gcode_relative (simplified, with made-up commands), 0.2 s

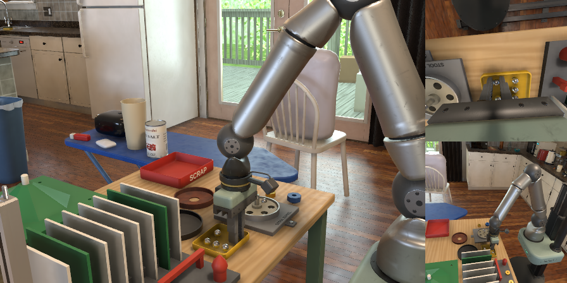R 399 75 22, 0 0 -100, -1 100 0, 15. Base. Camera -58 817 533, 54 -78 -32, -83 -56 -2

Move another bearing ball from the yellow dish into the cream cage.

G91 G1 X-0.2 Y-0.2 Z9.0 A0.0 B0.0 C0.0 S11.7
